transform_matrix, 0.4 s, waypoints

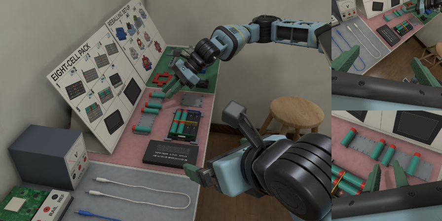R 666 -169 64, 63 35 -69, 57 -82 10, 27. L 460 350 272, 45 -67 -59, -79 -61 9, 110. Base. Camera 468 725 634, 18 -79 -58, -98 -21 -2
right matrix: 0.527 0.568 0.632 0.666 0.459 -0.816 0.352 -0.169 0.716 0.105 -0.691 0.064; gripper: 0.027
left matrix: 0.424 -0.785 0.451 0.460 -0.426 -0.613 -0.666 0.350 0.799 0.090 -0.594 0.272; gripper: 0.110
base: 0.000 0.000 0.000

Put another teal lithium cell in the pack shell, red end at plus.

right matrix: 0.712 0.160 0.684 0.708 0.137 -0.987 0.088 -0.205 0.689 0.031 -0.724 0.063
